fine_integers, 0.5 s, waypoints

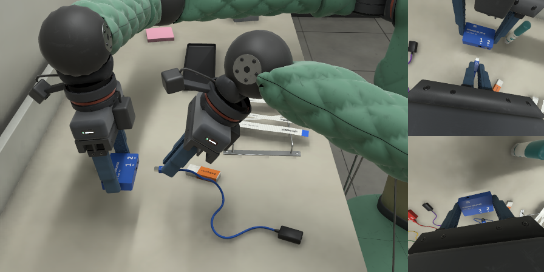R 908 -169 107, -10 10 -99, -71 -70 0, 69. L 846 -115 111, 41 -41 -82, -71 -71 -1, 10. Camera 1176 315 560, -55 -59 -59, -73 68 0
90833,-16920,10737,-28412,11910,1960,6898,84585,-11511,11122,25809,-10750,8210,961

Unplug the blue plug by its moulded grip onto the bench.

91455,-18101,6396,-28160,12471,1897,5941,84905,-11964,6498,25351,-11147,8243,0
